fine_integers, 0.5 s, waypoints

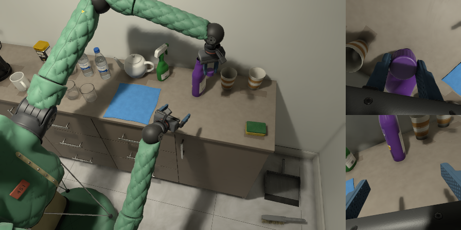R 615 485 163, 27 90 -34, 96 -29 0, 110. L 734 682 259, 0 0 -100, -89 -45 0, 38. Camera 825 -212 1123, -19 56 -80, 97 25 -5
61531,48470,16273,-17074,-12698,-11918,11000,73365,68170,25882,26739,-16483,16,3805

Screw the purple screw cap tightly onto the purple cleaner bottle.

61540,48500,16256,-17081,-12696,-11918,11000,66117,76200,28951,29072,-11751,-84,2842
